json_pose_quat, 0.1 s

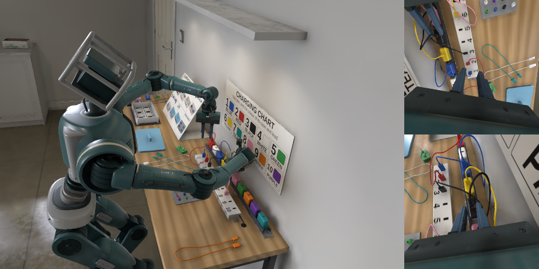R 609 26 74, 6 68 -73, 100 0 8, 21. L 516 149 183, -4 -10 -99, -92 40 0, 26. Base. Camera 55 -1061 910, 30 82 -49, 95 -31 6
{"right": {"position": [0.609, 0.026, 0.074], "rotation": [0.229, -0.647, -0.670, -0.283], "gripper": 0.021}, "left": {"position": [0.516, 0.149, 0.183], "rotation": [0.044, 0.546, -0.836, 0.031], "gripper": 0.026}, "base": [0.000, 0.000, 0.000]}

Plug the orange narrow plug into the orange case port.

{"right": {"position": [0.607, 0.019, 0.088], "rotation": [0.225, -0.647, -0.672, -0.283]}}
